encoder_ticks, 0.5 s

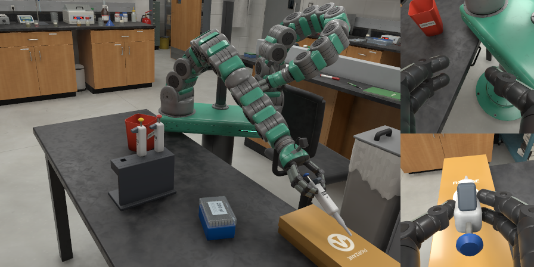R joints -59 16 25 18 4 -3 54, 799 274 169, 73 50 -46, 55 -83 -3, 19, tips 0 -18 144, 12 18 146, -12 18 146. L joints 18 0 28 32 -9 27 -35, 288 120 290, -31 -75 -59, -84 50 -20, 40, tips 0 29 145, 12 -28 147, -12 -28 146. Camera 1640 -31 678, -92 -4 -40, -6 100 5
1377,2232,2328,2253,2094,2010,2665,19,0,-18,144,12,18,146,-12,18,146,2252,2053,2368,2415,1947,2359,1645,40,0,29,145,12,-28,147,-12,-28,146

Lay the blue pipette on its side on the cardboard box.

1438,2293,2239,2220,1857,2003,3065,5,0,10,130,12,-7,134,-12,-7,134,2254,2053,2369,2415,1947,2360,1645,39,0,29,145,12,-28,147,-12,-28,146
